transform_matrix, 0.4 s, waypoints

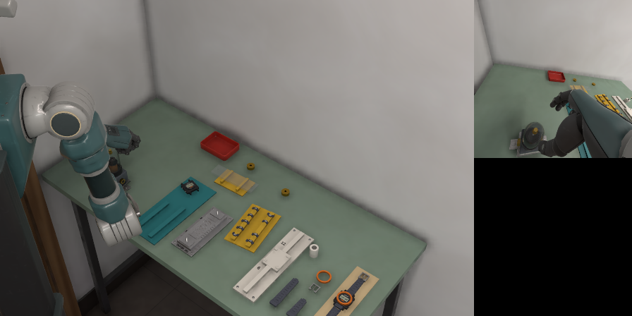R 435 -179 955, 29 11 -95, 32 -95 -1, 68, tips 15 5 124, 24 88 126, 6 89 125, -10 40 66, -21 39 60. Base. Camera -1030 -466 2241, 73 -3 -68, -6 -100 -2
matrix: 0.902 0.324 0.286 0.435 0.306 -0.946 0.106 -0.179 0.305 -0.008 -0.952 0.955; gripper: 0.068; thumb: 0.015 0.005 0.124; index: 0.024 0.088 0.126; middle: 0.006 0.089 0.125; ring: -0.010 0.040 0.066; little: -0.021 0.039 0.060
base: 0.000 0.000 0.000

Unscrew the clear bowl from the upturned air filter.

matrix: 0.988 0.153 0.038 0.448 0.153 -0.988 0.010 -0.153 0.039 -0.004 -0.999 0.909; gripper: 0.061; thumb: 0.015 0.008 0.125; index: 0.023 0.086 0.126; middle: 0.006 0.086 0.125; little: -0.020 0.039 0.060
